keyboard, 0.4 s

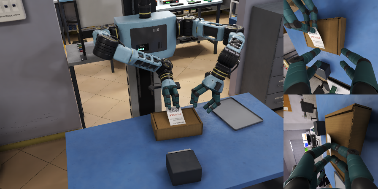R 96 639 976, 12 48 -87, -7 88 48, 0, tips 19 -5 131, 19 6 131, -19 6 130, -19 -6 130. L 204 604 923, -48 86 -18, 86 50 6, 50, tips 19 33 131, 19 -33 132, -19 -33 131, -19 33 131. Base. Camera 1461, -3 50 86, 100 7 0

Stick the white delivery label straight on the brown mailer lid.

R> d1
